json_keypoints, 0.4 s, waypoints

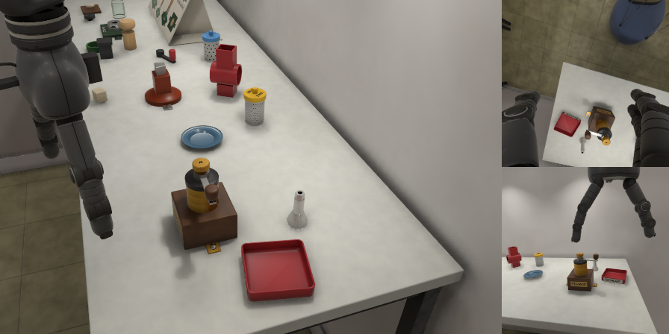R 593 -538 259, 0 0 -100, 0 100 0, 152, tips 0 -92 177, 15 90 178, -15 90 178. Base. Camera 530 -1039 618, 43 68 -59, 85 -52 2
{"arm": {"points": [593.6, -538.5, 378.9, 593.5, -624.6, 258.9, 593.5, -452.3, 259.0], "thumb": [0.0, -91.7, 176.7], "index": [15.2, 90.1, 178.2], "middle": [-15.2, 90.1, 178.2]}, "base": [0.0, 0.0, 0.000]}

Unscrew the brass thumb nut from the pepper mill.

{"arm": {"points": [590.9, -539.2, 380.9, 590.7, -625.2, 260.9, 590.7, -452.9, 261.0]}, "base": [10.4, 2.7, 0.001]}
